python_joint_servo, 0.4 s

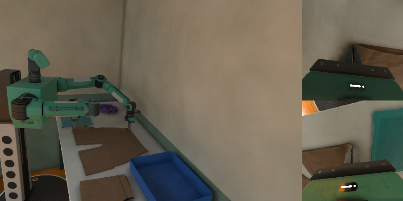R joints 88 -14 -105 110 -97 77 -76, 269 175 41, 0 0 -100, -35 94 0, 3. L joints 96 27 -120 69 106 -67 57, 722 228 27, 0 0 -100, 34 -94 0, 4. Torso joints 593. Base. Camera 671 -1496 889, 12 94 -32, 99 -9 11
right.servo_j([1.539, -0.246, -1.831, 1.913, -1.690, 1.346, -1.322])
right.gripper.move(0.003)
left.servo_j([1.673, 0.469, -2.101, 1.197, 1.849, -1.165, 0.988])
left.gripper.move(0.004)
torso.move(0.593)
base.move(0.000, 0.000, 0.000)

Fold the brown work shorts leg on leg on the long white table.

right.servo_j([1.601, -0.170, -1.758, 1.991, -1.624, 1.387, -1.335])
right.gripper.move(0.005)
left.servo_j([1.698, 0.458, -2.080, 1.195, 1.857, -1.202, 0.996])
left.gripper.move(0.006)
